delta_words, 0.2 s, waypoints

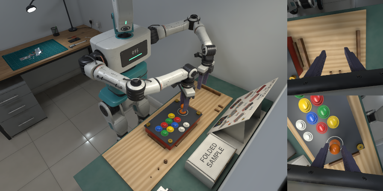R 211 766 741, 0 100 0, -18 0 98, 42. L 369 761 937, 0 100 0, 70 0 71, 60. Base. Camera 1681, -3 67 74, 100 4 0

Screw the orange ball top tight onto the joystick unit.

R right 0 ccw 2 close 15 L right 0 tipaway 0 B500500500
